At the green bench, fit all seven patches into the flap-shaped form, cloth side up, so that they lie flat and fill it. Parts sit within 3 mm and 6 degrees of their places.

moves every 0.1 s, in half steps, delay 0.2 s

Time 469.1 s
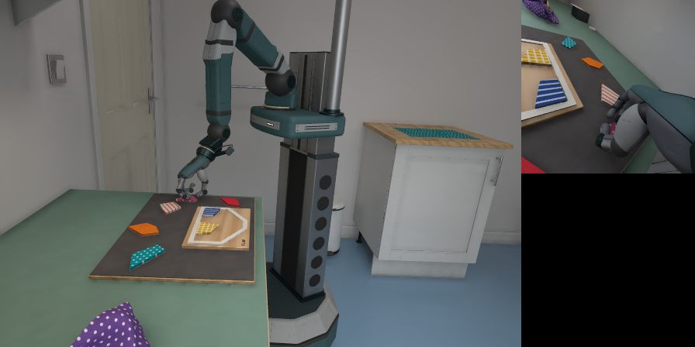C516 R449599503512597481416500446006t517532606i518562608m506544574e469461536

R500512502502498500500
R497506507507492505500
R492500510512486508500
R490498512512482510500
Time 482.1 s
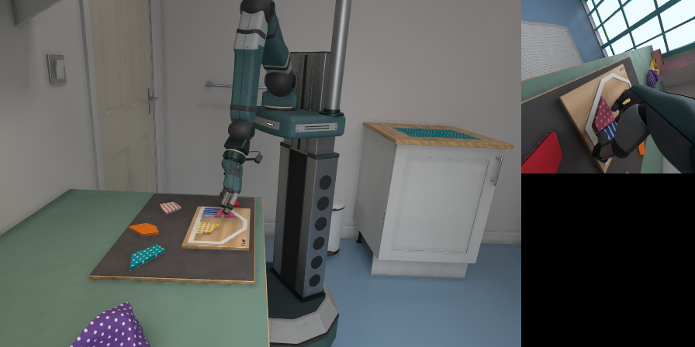C516 R474594483462591514524524406032t515517608i515584607m506544574e493454528

R505480532562444495500i500497501
R505486532559442489500
R505492532558442484500
R505496532557442478500
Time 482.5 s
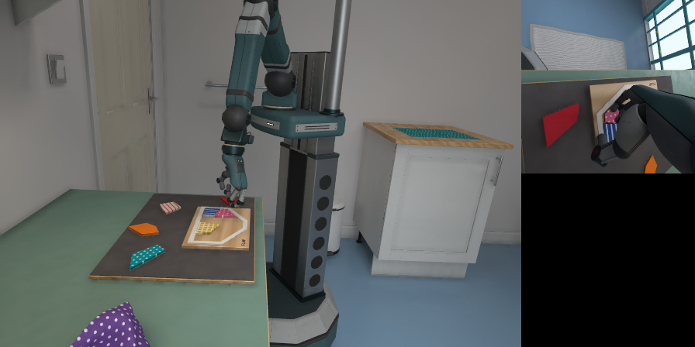C516 R475589491453582534557557441032t516515608i516579609m506544574e494452528

R505502534553442472500
R505506534553444468500
R505512534551446462500
R505516532548450457500
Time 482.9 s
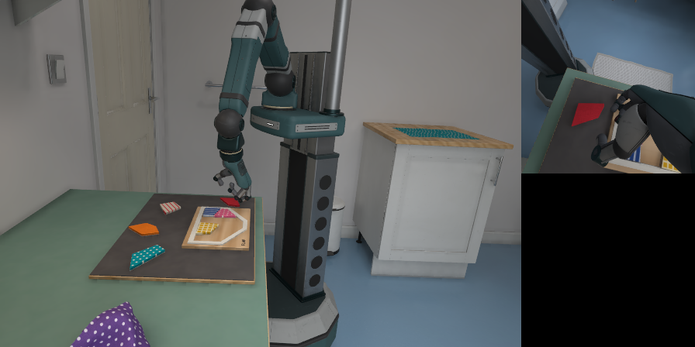C516 R476589498451575544582557494032t516515608i516579609m506544574e493461522

R505522532545454454500
R506526529543460452500
R505526525534470460500
R504524518522480471500
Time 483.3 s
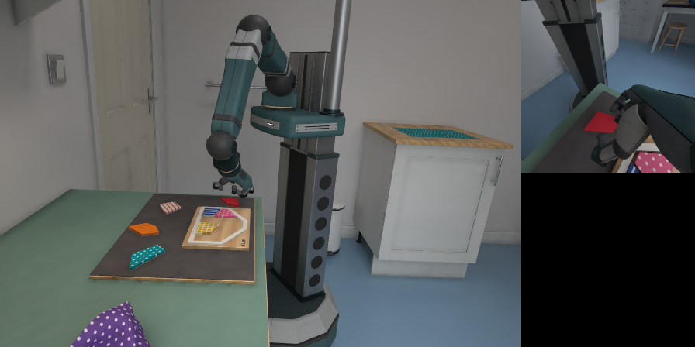C516 R477593505459574553590523537032t516515608i516579609m506544574e490478514

R503516512513490483500
hold
hold
R502502500500500500500
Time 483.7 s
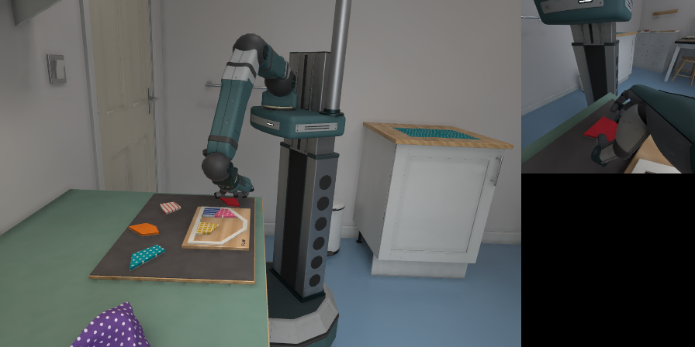C516 R478596508465574558588505547032t516515608i516579609m506544574e489486511

R502510500
R500518500
R500522500
R500520500
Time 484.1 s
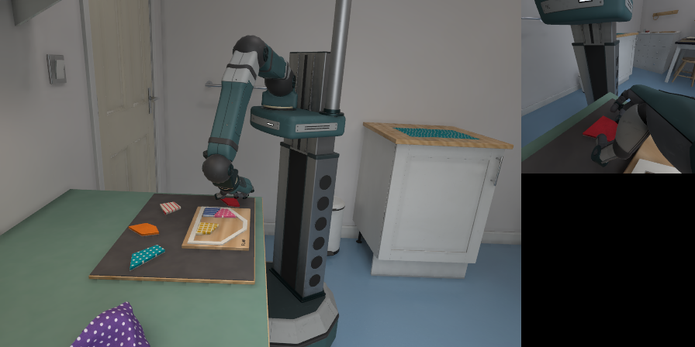C516 R478598508465574558588505547032t516515608i516579609m506544574e489488511

R500514500
R500510500
hold
R500504500500500500500t501504498i501495499
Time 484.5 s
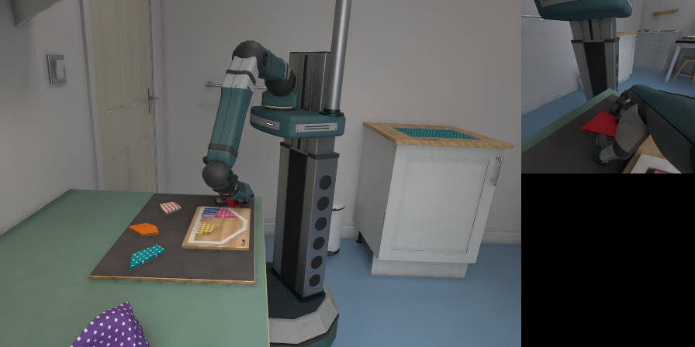C516 R478601508465574558588505547032t516515608i516579609m506544574e489491510

R500506498506500499500
R500506498512500497500t501504499
Rt500505500i500495500
Rt500504500i500495500
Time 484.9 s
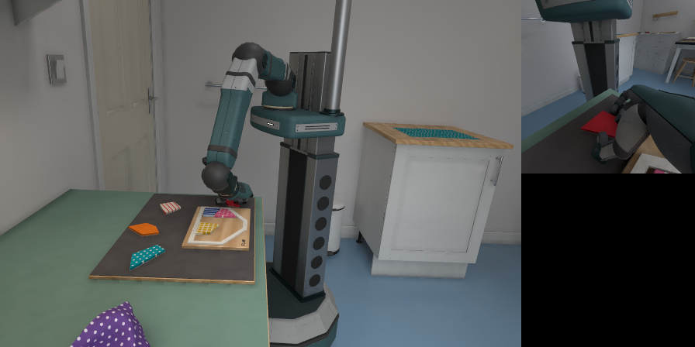C516 R478601508466572560588502548026t516519606i517575608m506544574e489493510

Ri500495500
Rt500500499i501498499
Rt500506498i501492497m500499498
Rt500512497i502488495m500500497
Rt501514496i503486494m500500497
Rt501514496i503485494m500500497
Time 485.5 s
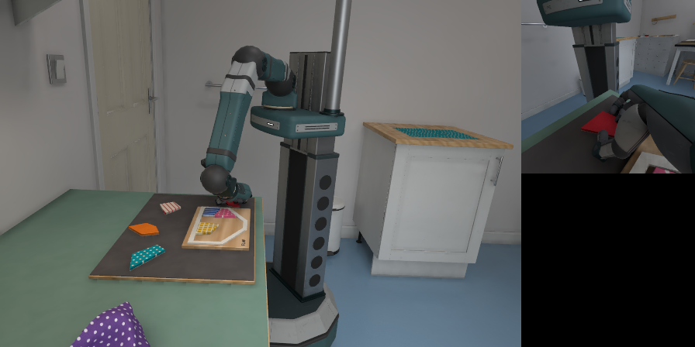C516 R478601508466572561588501548023t517520607i517571608m506544572e488494510

R500506502500500498500t501515495m500500497
R497504503488492492500m500500497
R492504502476486485500m500500497
R488504501470482482500
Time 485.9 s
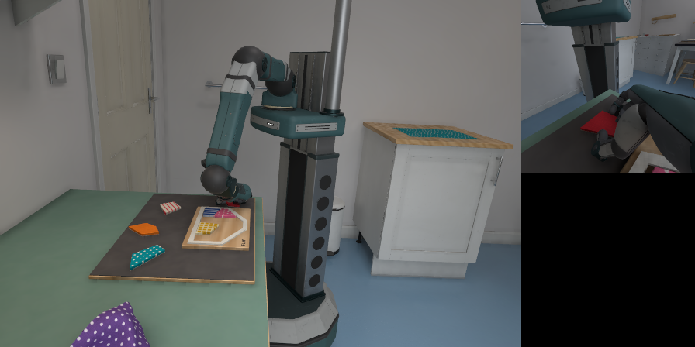C516 R478601507466572560588501548023t518520607i518571608m506544568e488492510

R486504501472480482500m501500497
R486502501473478481500
R486502501473476479500
R486502501475474479500t500515496m500501498
